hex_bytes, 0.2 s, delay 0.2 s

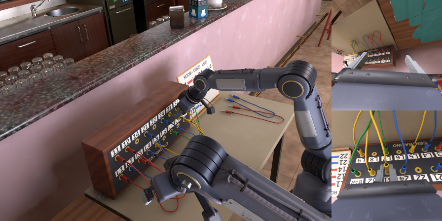R 3 658 1051, -46 82 33, -58 1 -82, 12. L -29 506 495, -27 80 54, -89 0 -45, 110. Base. Camera 832, -4 51 86, 100 8 0

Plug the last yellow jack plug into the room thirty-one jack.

7C77FE826800800800FFF8037FE7FC800800800000800800800
